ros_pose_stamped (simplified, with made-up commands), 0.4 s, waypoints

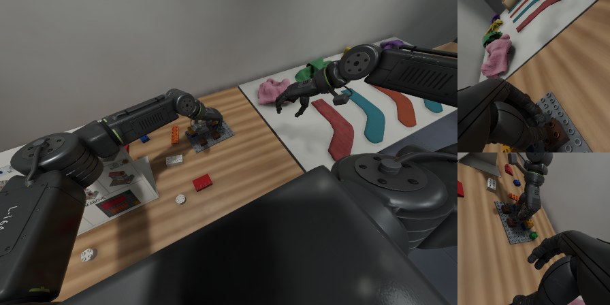R 357 -374 192, 0 0 -100, 77 64 0, 44, tips 13 11 104, 20 68 105, 5 68 105, -8 34 55, -18 33 50. L 498 -160 64, 0 0 -100, -9 100 0, 3, tips 12 -31 105, 20 -47 106, 5 -47 105, -8 -34 56, -18 -32 50. Base. Camera 113 -32 560, 45 -22 -86, -45 -90 0
right_pose: {position: {x: 0.3573, y: -0.3744, z: 0.1918}, orientation: {x: -0.425, y: -0.905, z: 0.000, w: 0.001}}
right_gripper: {position: 0.0441}
right_thumb: {thumb_x: 0.0130, thumb_y: 0.0110, thumb_z: 0.1041}
right_index: {index_x: 0.0198, index_y: 0.0678, index_z: 0.1055}
right_middle: {middle_x: 0.0054, middle_y: 0.0677, middle_z: 0.1054}
right_ring: {ring_x: -0.0080, ring_y: 0.0340, ring_z: 0.0552}
right_little: {little_x: -0.0175, little_y: 0.0327, little_z: 0.0501}
left_pose: {position: {x: 0.4978, y: -0.1599, z: 0.0643}, orientation: {x: -0.046, y: 0.999, z: 0.001, w: 0.000}}
left_gripper: {position: 0.0034}
left_thumb: {thumb_x: 0.0123, thumb_y: -0.0310, thumb_z: 0.1046}
left_index: {index_x: 0.0197, index_y: -0.0473, index_z: 0.1059}
left_middle: {middle_x: 0.0050, middle_y: -0.0467, middle_z: 0.1052}
left_ring: {ring_x: -0.0084, ring_y: -0.0336, ring_z: 0.0559}
left_little: {little_x: -0.0182, little_y: -0.0323, little_z: 0.0504}
base: {forward: 0.0000, left: 0.0000, turn_left: 0.000}

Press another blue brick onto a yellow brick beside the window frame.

right_pose: {position: {x: 0.3570, y: -0.3743, z: 0.1917}, orientation: {x: -0.424, y: -0.906, z: -0.002, w: 0.001}}
right_gripper: {position: 0.0438}
right_thumb: {thumb_x: 0.0130, thumb_y: 0.0112, thumb_z: 0.1041}
right_index: {index_x: 0.0194, index_y: 0.0671, index_z: 0.1053}
right_middle: {middle_x: 0.0054, middle_y: 0.0684, middle_z: 0.1054}
right_ring: {ring_x: -0.0080, ring_y: 0.0340, ring_z: 0.0553}
right_little: {little_x: -0.0182, little_y: 0.0328, little_z: 0.0494}
left_pose: {position: {x: 0.4829, y: -0.1213, z: 0.0828}, orientation: {x: -0.042, y: 0.999, z: 0.000, w: -0.005}}
left_gripper: {position: 0.0029}
left_thumb: {thumb_x: 0.0125, thumb_y: -0.0317, thumb_z: 0.1050}
left_index: {index_x: 0.0197, index_y: -0.0472, index_z: 0.1059}
left_middle: {middle_x: 0.0049, middle_y: -0.0469, middle_z: 0.1053}
left_ring: {ring_x: -0.0082, ring_y: -0.0337, ring_z: 0.0563}
left_little: {little_x: -0.0181, little_y: -0.0323, little_z: 0.0505}
base: {forward: -0.0003, left: -0.0007, turn_left: 0.000}
